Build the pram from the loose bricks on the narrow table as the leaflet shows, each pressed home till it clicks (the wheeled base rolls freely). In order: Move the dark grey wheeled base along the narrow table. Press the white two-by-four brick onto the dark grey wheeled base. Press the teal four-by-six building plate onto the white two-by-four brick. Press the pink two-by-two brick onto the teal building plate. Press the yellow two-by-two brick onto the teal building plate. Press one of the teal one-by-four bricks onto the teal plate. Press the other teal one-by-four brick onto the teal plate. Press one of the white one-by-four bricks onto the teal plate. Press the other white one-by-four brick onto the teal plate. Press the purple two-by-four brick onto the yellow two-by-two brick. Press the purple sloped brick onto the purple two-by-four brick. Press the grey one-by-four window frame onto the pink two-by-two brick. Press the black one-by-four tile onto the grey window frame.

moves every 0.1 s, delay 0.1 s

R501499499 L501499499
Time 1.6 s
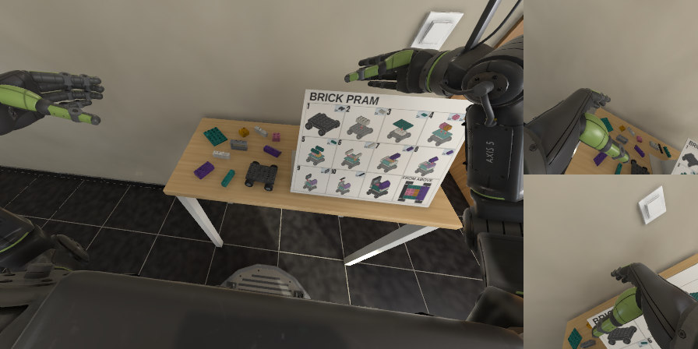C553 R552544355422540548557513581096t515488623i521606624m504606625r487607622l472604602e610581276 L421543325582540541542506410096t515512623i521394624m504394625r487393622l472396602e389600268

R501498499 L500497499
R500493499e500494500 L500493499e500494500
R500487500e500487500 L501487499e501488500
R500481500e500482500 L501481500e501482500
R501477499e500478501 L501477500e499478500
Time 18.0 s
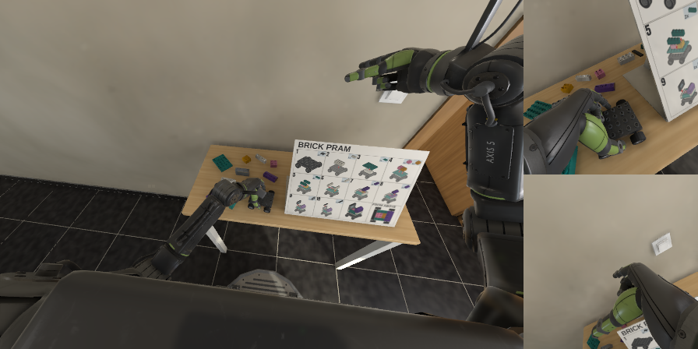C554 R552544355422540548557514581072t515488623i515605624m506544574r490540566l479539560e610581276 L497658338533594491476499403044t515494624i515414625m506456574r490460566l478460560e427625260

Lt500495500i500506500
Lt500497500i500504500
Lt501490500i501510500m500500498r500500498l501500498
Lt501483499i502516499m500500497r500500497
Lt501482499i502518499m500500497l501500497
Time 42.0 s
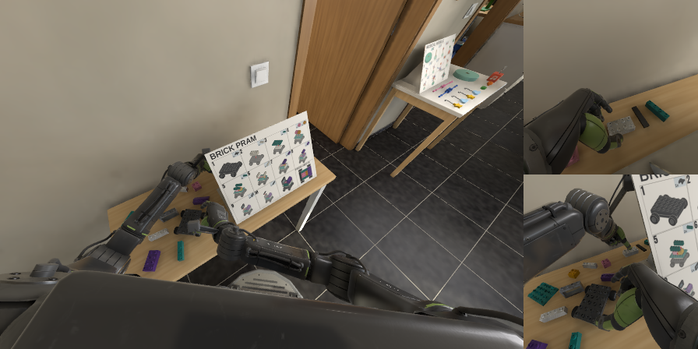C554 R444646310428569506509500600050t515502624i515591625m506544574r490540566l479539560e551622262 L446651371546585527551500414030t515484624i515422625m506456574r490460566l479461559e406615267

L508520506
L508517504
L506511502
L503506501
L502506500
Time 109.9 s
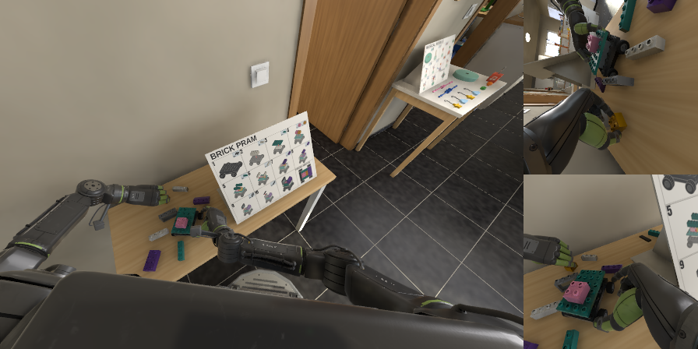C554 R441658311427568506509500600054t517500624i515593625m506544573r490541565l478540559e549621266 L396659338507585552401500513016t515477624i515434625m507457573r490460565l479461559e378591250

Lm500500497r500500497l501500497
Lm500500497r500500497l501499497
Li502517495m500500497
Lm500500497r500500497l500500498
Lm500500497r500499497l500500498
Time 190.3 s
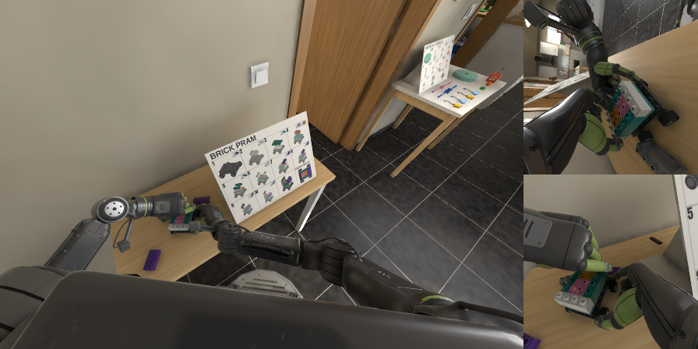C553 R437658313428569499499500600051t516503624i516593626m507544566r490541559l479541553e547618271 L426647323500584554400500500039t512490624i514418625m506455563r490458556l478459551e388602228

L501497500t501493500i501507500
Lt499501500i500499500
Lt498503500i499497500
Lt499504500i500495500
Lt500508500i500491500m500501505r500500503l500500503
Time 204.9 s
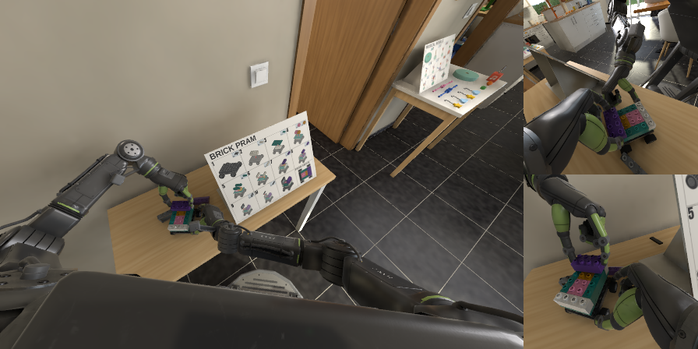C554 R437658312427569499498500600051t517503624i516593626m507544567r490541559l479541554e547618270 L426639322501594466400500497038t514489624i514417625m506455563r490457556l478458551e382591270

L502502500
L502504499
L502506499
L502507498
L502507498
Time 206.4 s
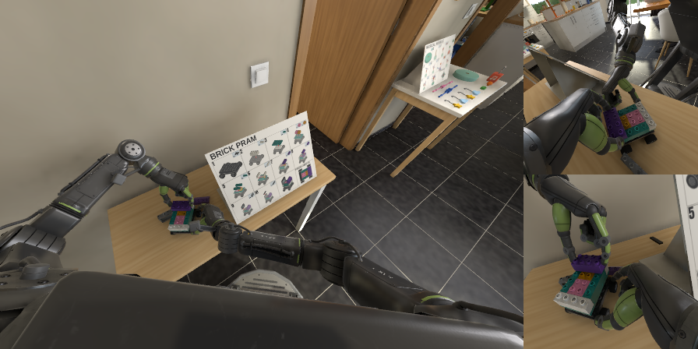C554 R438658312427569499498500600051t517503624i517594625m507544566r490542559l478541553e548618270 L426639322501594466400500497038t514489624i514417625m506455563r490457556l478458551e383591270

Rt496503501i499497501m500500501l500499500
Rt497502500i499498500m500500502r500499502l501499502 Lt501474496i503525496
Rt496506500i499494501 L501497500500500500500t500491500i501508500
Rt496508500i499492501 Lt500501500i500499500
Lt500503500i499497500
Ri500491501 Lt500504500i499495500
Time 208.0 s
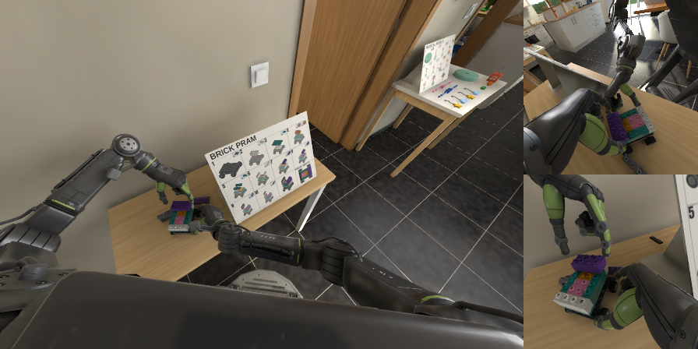C554 R438658312428569499498500600052t517502624i516594626m507544568r490541561l479540555e547618270 L426634322501594466400500497050t515498624i515409625m506456574r490459565l478460558e382589270

Lt500488500i500512500l501501501
Lt500488500
Lt500489500i500511500
Lt500491500i500512500
Lt500491500i500510500
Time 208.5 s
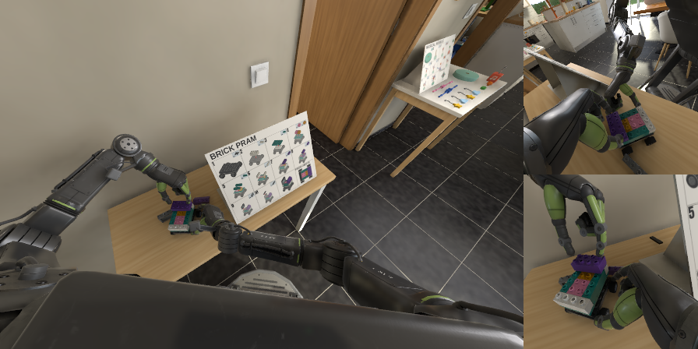C554 R438658312428569499498500600052t517502624i516594626m507544568r490541561l479540555e547618270 L426634322501594466400500497026t515482625i515425626m506456574r490460566l479461559e382589270

Lt500493500
Lt501498499i501506499
Lt501489498i502514497m500500498r500499498l500499498
Lt500498499i500504499m499500500r500499500l500499500
Lt500492499i500506499m500500498r500500499l500500499
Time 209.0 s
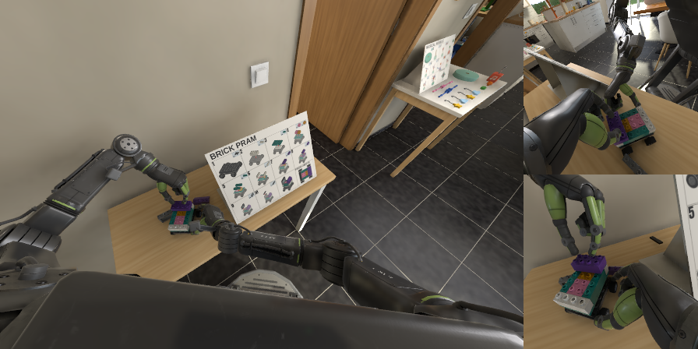C554 R438658312428569499498500600052t517502624i516594626m507544568r490541561l479540555e547618270 L426634322501594466400500497008t516471623i516440624m506456573r490459565l479460558e382589270

Lt499500501i499499502m500500501r500501501l500501501
hold
Lt500499501i500501501m500500502r500500501
Lt500496500i501505500
Lt500495500i501506500
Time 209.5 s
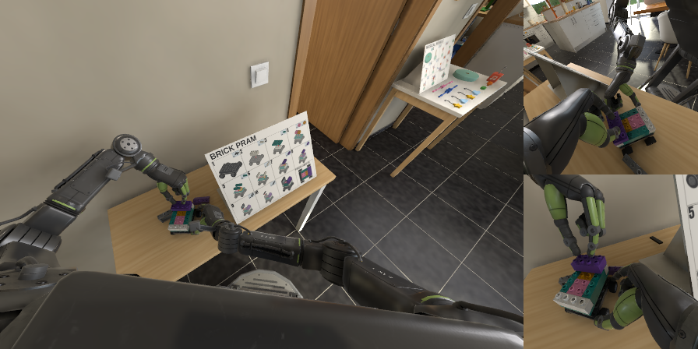C554 R438658312428569499498500600052t517502624i516594626m507544568r490541561l479540555e547618270 L426634322501594466400500497006t515469624i516441626m506457574r490460566l478461559e382589270

Lt500496500i501505500
Lt500496500i500506500
Lt500496500i500505499
Lt500496500i500504499
Lt500496500
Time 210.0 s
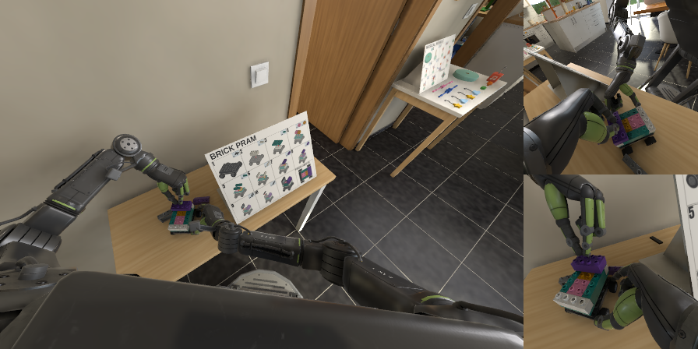C554 R438658312428569499498500600052t517502624i516594626m507544568r490541561l479540555e547618270 L426634322501594466400500497000t515463624i517449625m506457574r490460566l478461559e382589270

L500504499t500496500
L500509499t500495500i500501500
L499511500t500495498i501505498
L498510500t501484493i503517493m500500497r500500498l501499498
L498513500t502476489i505524489r500500497
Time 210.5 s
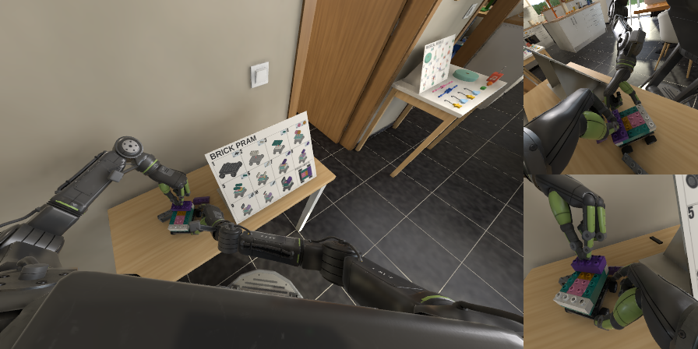C553 R437658313428569499498500600052t517503624i516594626m507544568r490541561l479540555e547618271 L426637323501594466400500497000t518460624i518450625m506456574r490460566l479461559e382590271

L498515500t500482493i503518492m500500497l501500497
L499515499t498489496i501512495m500500497r500500497l500500498
L499515499t498490497i502511496m500500497l500500498
Lt498488496i502512495r500499498l500499499
Lt498487496i502513495l500499499
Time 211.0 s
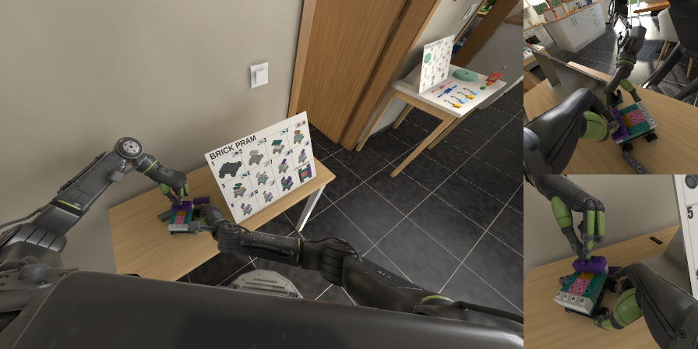C553 R437658313428569499498500600051t517503625i517594626m507544568r490541561l479540555e546618271 L425638324501594467400501497000t518459624i517450625m506456569r490460561l479460555e382591272

Lt499486495i503514494m500500499
Lt499485495i503515494r499499499
Lt497484494i501517492l500500499
Lt496484494i497519492m500500499
Lt498482493i502520491r500500499
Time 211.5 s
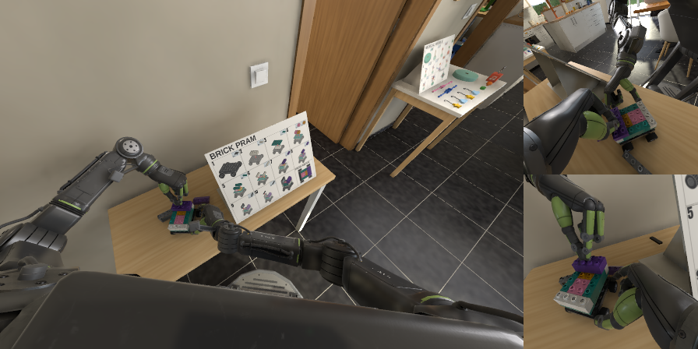C553 R437658313428569499498500600051t517503625i517594626m507544568r490541561l479540555e547618271 L425638324501594467400501498000t519458624i517449625m506456568r490458560l478460554e382591272

Lt499481492i503521491m500499499
Lt499481492i503522490m500499499r500500499
Lt498479491i503523489m500500499r500499499l500499499
L500515498t499479490i504524488m500500499r500499498
Lt499477490i504524488m500500499
L501510498t499476489i504525487m500500498l501500499
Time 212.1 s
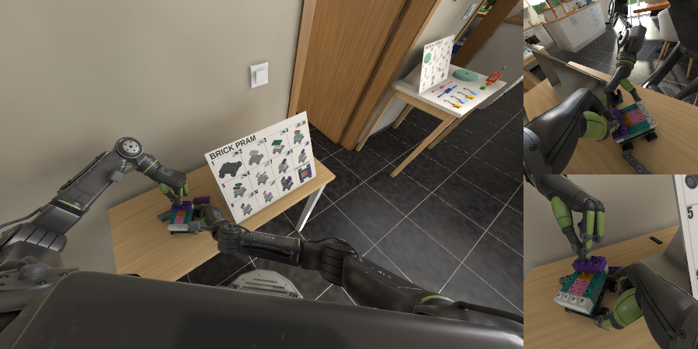C553 R437658313428569499498500600051t517503625i517594626m507544568r490541561l479540555e547618271 L425638324501594467400501498000t519458624i517450625m506456566r490458558l478459553e382591272

L503503497499500501500t499477490i504524488r500499499l500500499
L504497496t499480491i504520490r500500499
Rt497507500r500500499l500500499 L504491497t498489496i501509496m500500504r500500502l500500502
R502502499t499504500i500497500 L504486498t498508500i498488501m500499507r500502506l501502505
R502498499t500501500i500501500r500500501l500500501 L502484498t498514500i498486500m500499507r500501504l501501504
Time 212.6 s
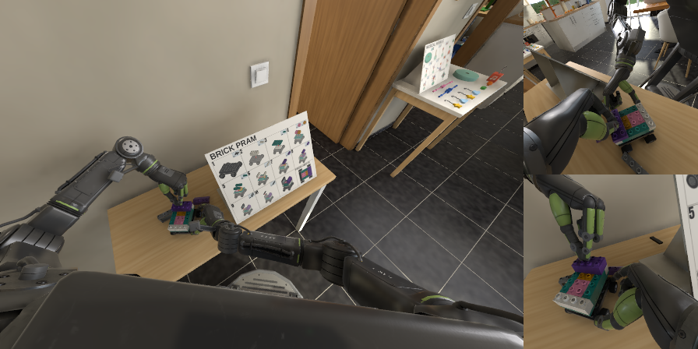C554 R438658312428569499498500600052t517502624i516593626m507544568r490541560l479540555e548618270 L426635322501594466400500498000t517459624i517449625m506456567r490458559l478459553e382589270

R504491499t500498500i500503500r500500501l500500501 L502482501502499500500i499486500m500500506
R507483500 L504481505505499500500i499492500m500500502r500500502l500500502
R512475500t499496500i499500500m500500502r500500501l501500501 L507487508509498500500m500501501
R517468499i499499500m500499504r500500502l501500502e517493512 L510498512513497501500m500501501r500500502
R514470494t498498500m500499505r500499503l501499503e513494510 L511510513514497501500t500512500i500488500r500500502l500500501
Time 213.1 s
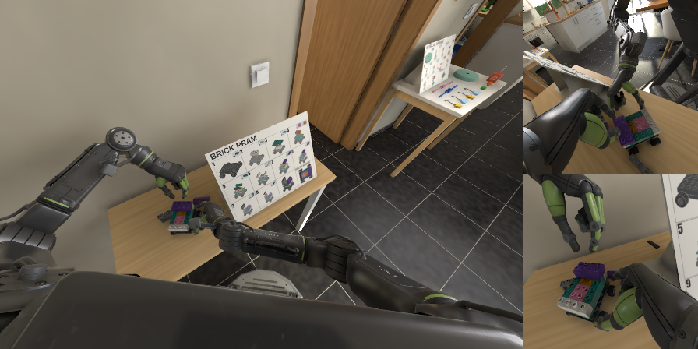C554 R442650312428570499499500600056t517499624i516595626m507544569r490541562l478540556e554616273 L429628325501597476400500495012t515472624i515434625m507456573r490459564l478460558e381587269

R505477487r500499503e504498503 L511519514515497501500t500524500i500476500
R498483478i499501500m500500502r500500502l500500502e498503496 L510528514515497501500t500525500i500474500l501500501
R496484471m500500501r500500502e495505492 L510534513514497501500t500517500r500501501
R497486471l500500501e495505491 L509533510511497501500l501501501
R498488477m500500501e495504493 L507526508509498501500
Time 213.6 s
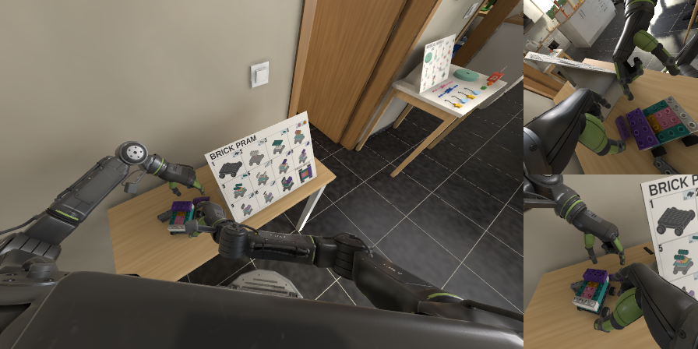C554 R443639302428570499498500600057t515498624i515596626m507543573r490540565l479539559e554618271 L434643334499600501401499489053t515499624i515407626m507456574r490459566l479460559e383594265

R500493485 L505516505506499500500
hold
hold
R500499500
hold
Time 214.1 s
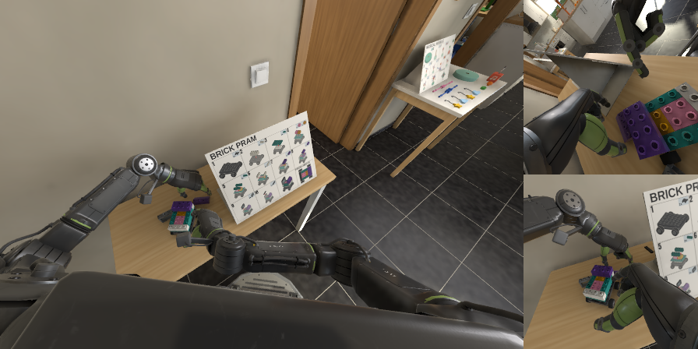C554 R442636297428570499498500600057t515498624i515596626m507543574r490540566l478539560e553618270 L435649337499600508401500488054t515500624i515406626m507456574r490460566l479461560e385596264

L501507500501500500500
L502519501
L502525501501501500500
L502522500
L501515500
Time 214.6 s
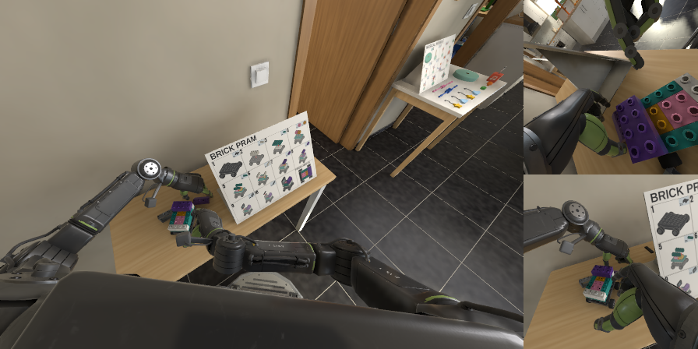C554 R442636298428570499498500600057t515498624i515596626m507543574r490540566l478539560e553618270 L435657337499600509401500488054t515500624i515406626m507456574r490460566l479461560e388600264

L501508499
L500503499
L501501499
hold
hold
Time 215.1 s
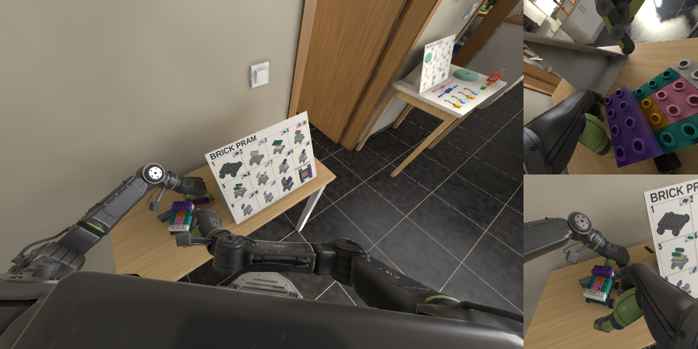C554 R442636298428570499498500600057t515498624i515596626m507543574r490540566l478539560e553618270 L435661337499600509401500489054t515500624i515406626m507456574r490460566l479461560e389601264

Lt500495500i500504500
hold
Lt500495500i500504500
Lt500495500i500504500
Lt500495500i500504500
Lt500495500i500504500
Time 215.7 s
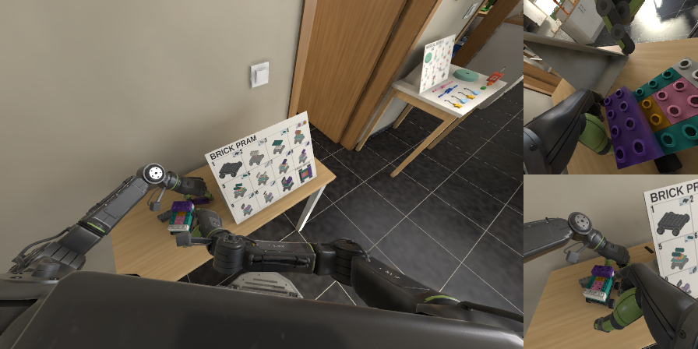C554 R442636298428570499498500600057t515498624i515596626m507543574r490540566l478539560e553618270 L435661338499600509401500489045t515493624i515412626m507456574r490460566l479461560e389601264

Lt500496500i500504500
Lt500496500i500504500
hold
Lt501490500i501509500m500500497r500500498l500500498
Lt501484499i501516499r500500497l500500497
Lt501483499i501517499m500500497r500500497l501500497
Lt501482498i501518498m500500497r500500497l501499497
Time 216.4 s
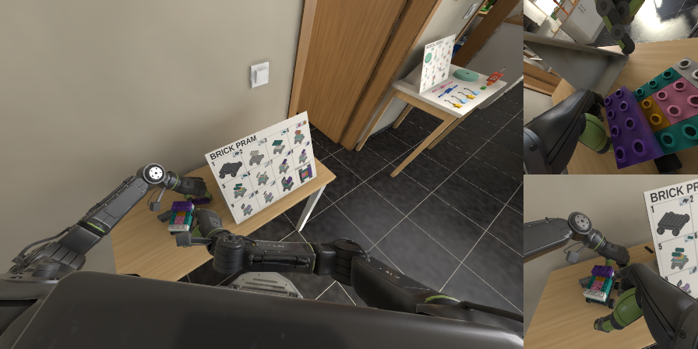C554 R442636298428570499498500600057t515498624i515596626m507543574r490540566l478539560e553618270 L435661338499600509401500489038t515489625i515416626m507456572r490460564l479461558e389601264

Lm500500497r500500497
Lm500500497r500500497l500500498
Lm500500497r500500497l500500498
hold
L500497499m500500497r500499497l500499498
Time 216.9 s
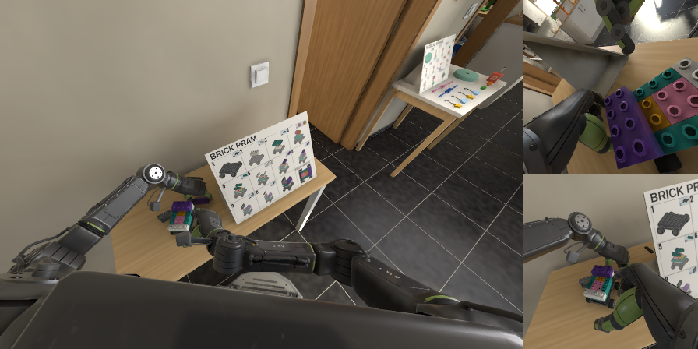C554 R442636298428570499498500600057t515498624i515596626m507543574r490540566l478539560e553618270 L435661338499600509401500489038t515489625i515416625m507456567r490460560l479460554e389601264

L500491499
L500484498m500500497l500499498
L498477498m500499498r499499499
R502500501 L495471496
R507504510501500500500 L490466494500502500500
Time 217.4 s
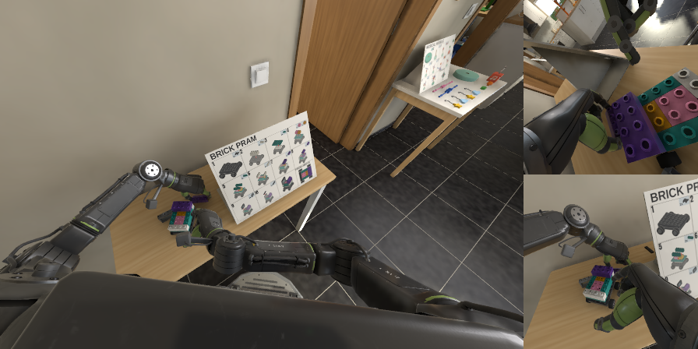C554 R442636298428569499498500600057t515498624i515596626m507543574r490540566l478539560e553618270 L434653337499600509401500489038t515489625i515416625m507456563r490459557l479459551e385597263

R509509519502501500500t500504500i500497500 L487463491500503500500r500498499l500499499
R499516524503502500500 L486461489500503500500
R489520524502503500500i500497500e486498504 L488464484500503500500
R487518520499500500500t500502500i501500500e486495508 L491471475500504500500e480469484
R491512516498497500500t500507500i501495500m500500499r500500499l500500499e491493510 L495480467499504500500
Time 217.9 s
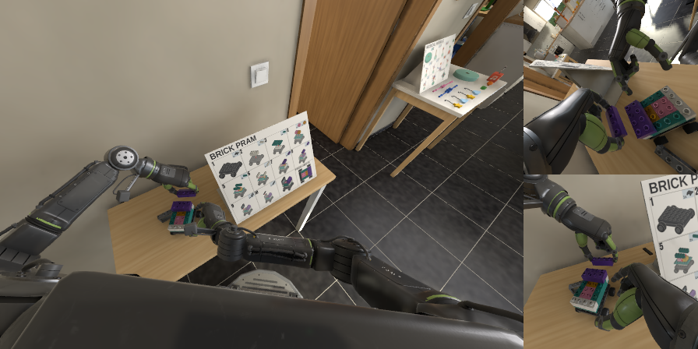C554 R441644309428570502501498600051t515502624i515593626m507543574r490540566l478539560e551617272 L428634331500599510400500494039t515489625i515416625m507455563r490457556l478458550e375583258

R497505509t500501500i500501500m499500500r500500501l501500500e496495507 L498493471499503500500
Rt500505500i500496500m500500499r500500499l501500499 L500502479500502500500
Rt500497500i500501500m500500501r500500501l500500501 L500503489
L500501497500501500500
hold
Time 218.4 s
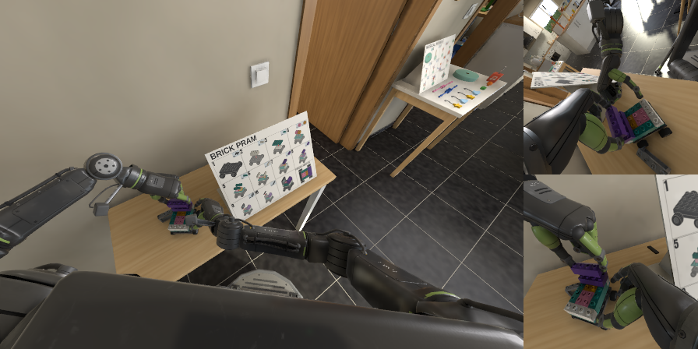C554 R439647312428570499498499600047t515505624i515590626m506543574r490540566l479539559e551616274 L426632321500599510400500498039t515489625i515416625m507455563r490457556l478458550e371576252

hold
hold
hold
R501499498
R501499498
hold
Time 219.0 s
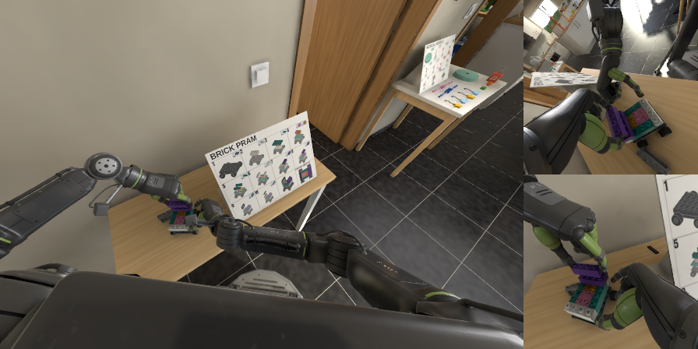C554 R439647312428570499498499600050t515503624i515591626m506543575r490540567l478539560e551616274 L426632321500600510400500499039t515489625i515416625m507455563r490457556l478458550e371576252

hold
R499510499499501500500 L501499500499501500500
R497521500 L500499501499502500500
R497521499
R498515499500500501500
R499513499
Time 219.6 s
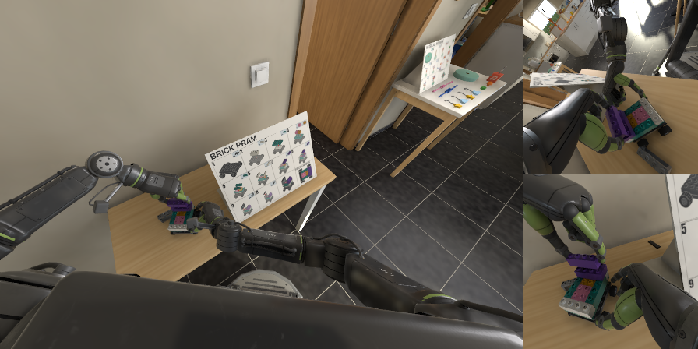C554 R438655312428570499499501600050t515503624i515591626m506543575r490540567l478539560e548618271 L426632321500600509400500500039t515489625i515416625m507455563r490457556l478458550e372577253

R500511499e496500499
R501506499
R501505499t499503500i499497500m500500499r500500499l501500499
Rt499508500i499492500m500500497r500500497l501500497
Rt498508500
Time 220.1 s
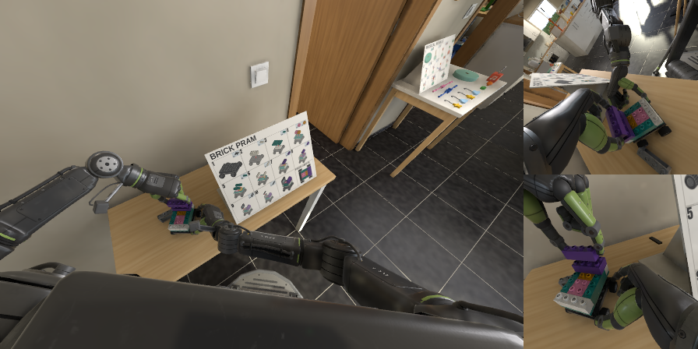C553 R437658313427569499499500600051t517503624i516593625m506543574r490540566l479539560e547618271 L426632321500600509400500500039t515489625i515416625m507455563r490457556l478458550e371577253

Rt498505501i499494501m500500497r500500497l501500497
Rt498503501i499496501m500500497r500500497l500500497 L502502501
Rt498502500i499497500m500500497l500501498 L503506501
Rt498503500i499496501r500501499 L502508501
Rt498507500i499492501r500501499 L501508500
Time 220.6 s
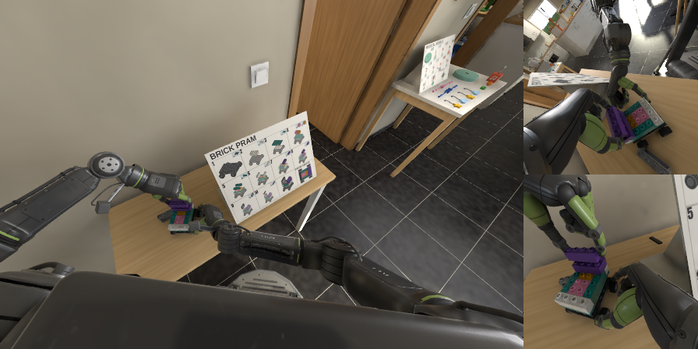C553 R437658312427569499499500600050t517503625i516593625m506543569r490540561l479540555e547618271 L426634322500600509400500500039t515489625i515416625m507455563r490457556l478458550e372579254

Ri499492501m500501498r500501498l500501499 L501504500
Rt498506500l500501498
Rm500500497r500501498
Ri499494500m500500498
Rt497504500i499495500m500500499 Lt500478497i502521498l500500501
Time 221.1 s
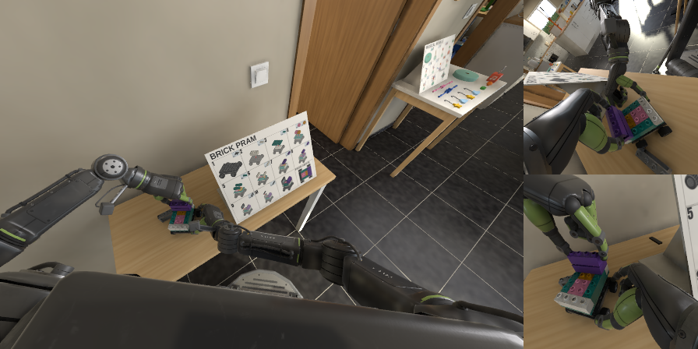C553 R437658313427569499499500600050t517504624i516593626m506544566r490542559l478541553e547618271 L426636322500600509400500500039t515489625i515416625m507455563r490457556l478458550e372580254

Rt497503500i499496500m500500501 L498501499t501469494i503530495
Rt497502500m500500502r500500501l500499501 L496500499t501468493i503531494
Rt498502500i499497500m500500503r500500502l500499502 L495500500t502467493i503533493
Rt498501500i499498500m500500503r500499503l501499503 L496500500t503468493
Rm500500503r500499503 L498500500
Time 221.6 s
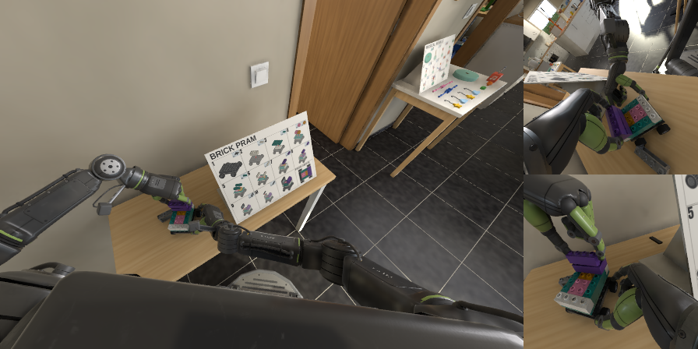C553 R437658312427569499499500600051t517503624i516594625m506544569r490541561l478540555e547618271 L425636322500600509400500500037t514488624i515416625m507455563r490457556l478458551e372579253

Ri499498501l500500502
Rm500500502r500500502 L502500501
Rt498500500l500500502 L505500501
Ri499498500m500500502 L507500500
Rt498500500i499497500 L507500499
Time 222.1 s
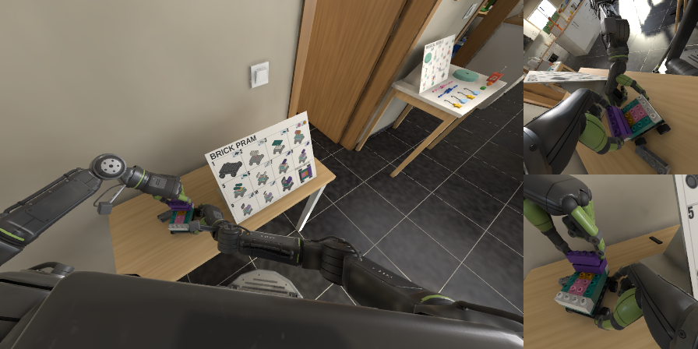C553 R437658313427569499499500600051t517503624i516595625m506544572r490541564l479539558e547618271 L426636322500600509400500500038t514489624i515417625m507455563r490457556l478458551e372580254

Rt498501500 L505500498500501500500
Rm500500499l500500499 L503500497
L500500497
L498500497
Rm500500501l501500500 L496500498
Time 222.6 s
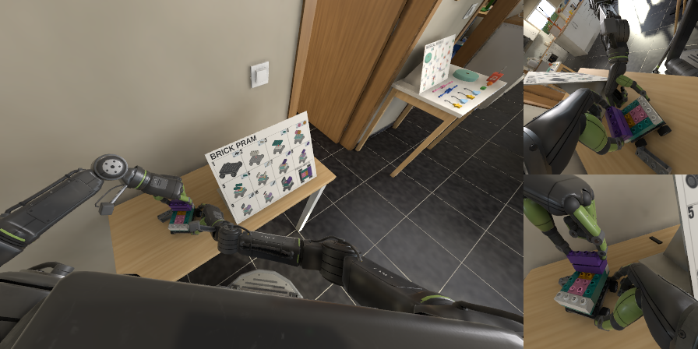C554 R437658312427569499499500600052t517502624i516595625m506544571r490541564l478539557e547618270 L426636321500600509400500501038t514489624i514417625m507455563r490457556l478458551e372579253

Ri499498501 L495500498
Rr500500501l500500501
L499499500
Rt497507501i499491501m500500499 L501499500
Rt497509501i499488501m500500497r500500498l500500498 L503500500
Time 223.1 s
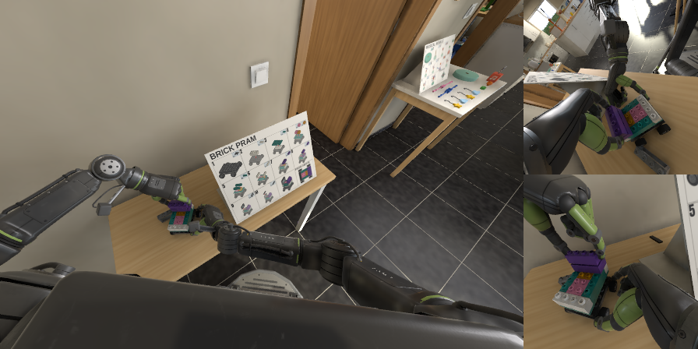C553 R437658312428569499499501600055t517501624i516596625m506544572r490541565l478539558e547618271 L425636321500600509400500501038t515488624i514416625m507455563r490457556l478458551e372579253

Rr500500497 L503502500
Rm500500497l501500498 L502504499
Rt497510500i500490501r499500498l501501498 L502506499
L502508499
hold
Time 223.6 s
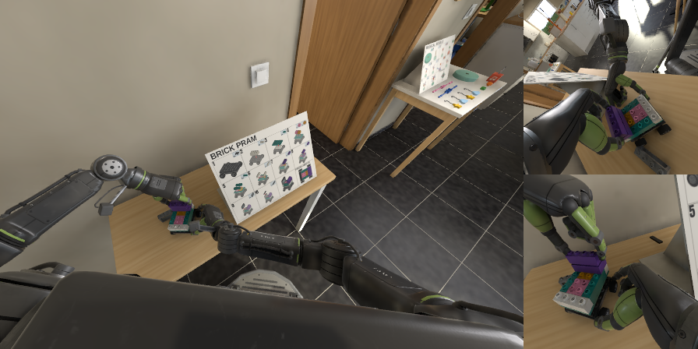C553 R437658313427569499499500600053t517502624i516595625m506544568r490541561l479540555e547618271 L426637322500600509400500501038t515489624i514417625m507455563r490457556l478458551e372580254

L501506499
Rt497508500r500501499 L501501500
Rm500500499 L501497500
Rl500500499 L501496501
Rt496509501m500500499r500500499
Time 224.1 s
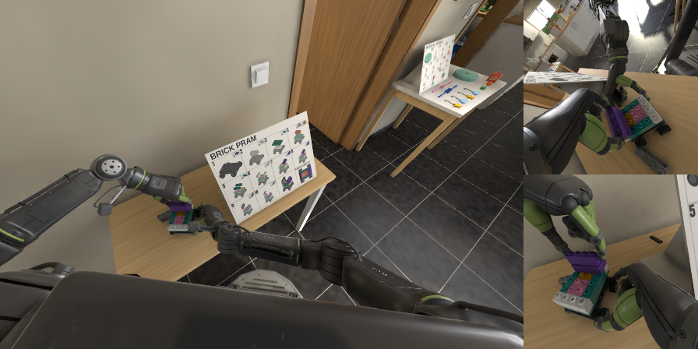C554 R437658312427569499499501600054t517501624i516595625m506544568r490542560l479541555e547618270 L426636321500600509400500501038t515489624i515417625m507455563r490457556l478458551e372579253

Rm500500499
Rm500500498r500500499l500500499
R502502499r500501499
Ri500490501
Rm500500501l501500500 L501497499
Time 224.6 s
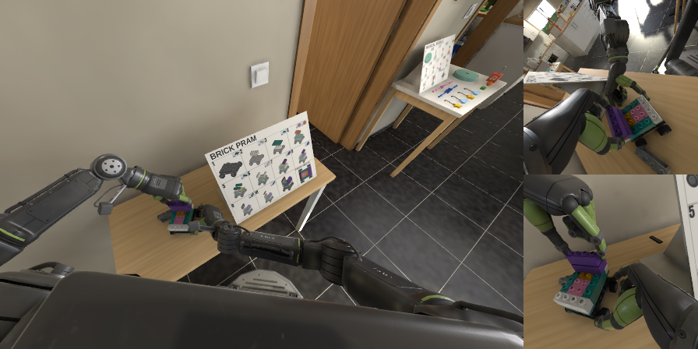C554 R437658312427569499499501600053t516502625i516595625m506544566r490542559l478541553e547618270 L426636322500600509400500501038t516489624i515417625m507455563r490457556l478458551e372579254

Rr500500501l501500501
hold
Rm500500501 Lt501475496i502525496
Lt500491500i500508500
Lt500501500i500499500
Lt500503500i500497500
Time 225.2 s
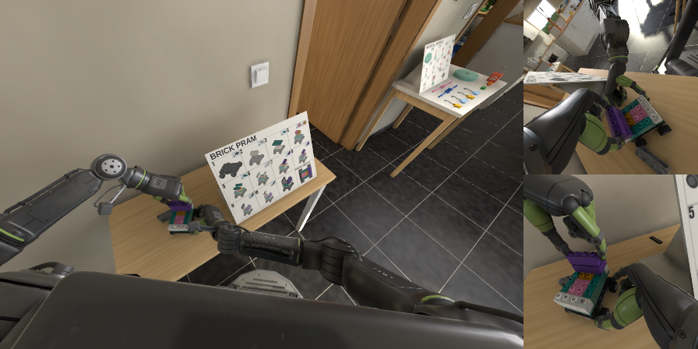C554 R437658312427569499499500600052t516502625i516594625m506544567r490542560l479541554e547618270 L426636322500600509400500501039t515490624i514416625m507455563r490457556l478458551e372579254

Lt500504500i500495500
Lt500509500i501491500m500501505r500502503l501502502
Li501495500m500502507r500503504l500501503
Lt500503500i501499500m500502507r500502506l501502505
L501498500m500500506
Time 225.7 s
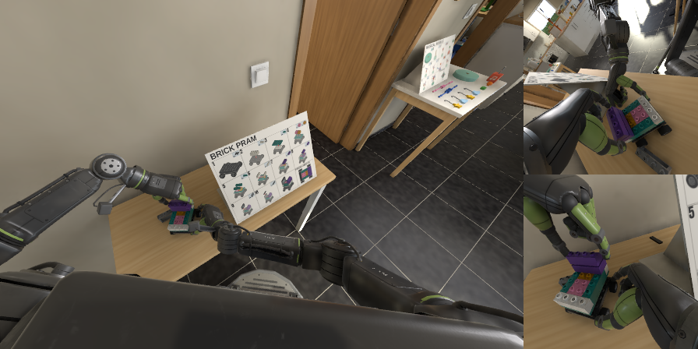C553 R437658312427569499499500600052t516502625i516594625m506544567r490542560l479541554e547618270 L426635322500600509400500501052t515499624i515408625m507457569r490459559l478460554e372579254

L500487500t500498500i500501500l500500502
L500477499m500499503r500500502l500500502
L501483497r500500502
L502494496r500500502
L501499497r500500502l501500502
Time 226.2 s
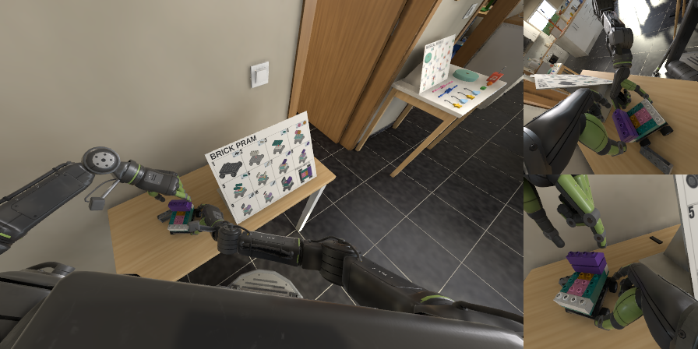C553 R437658312427569499499500600052t516502625i516594625m506544567r490542560l479541554e547618271 L426629321500600509400500501050t515498624i515409625m507457574r490460564l478461558e371575254

hold
hold
Lt500494500i500507500
Lt500488500i500513500
Lt500488500i500513500
Lt500489500i500512500
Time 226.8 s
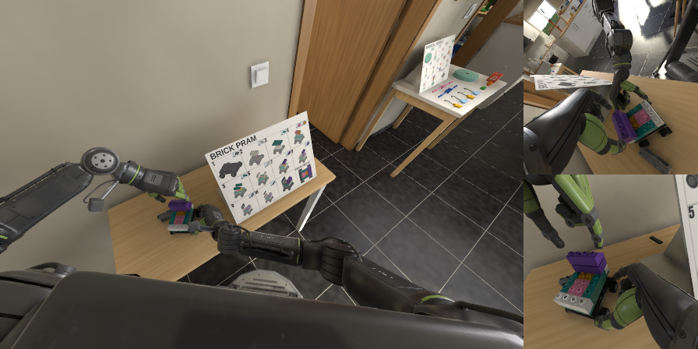C553 R437658312427569499499500600052t516502625i516594625m506544567r490542560l479541554e547618270 L426629321500600509400500501037t516490624i515419625m507456574r490460566l479461559e371575253

Lt500491500i500511500
Lt500491500i500505500
Lt500493500i500504500
Lt500495499i500508499m500500499l500500499
L501499499t500498500i500502500m499500500l500501500
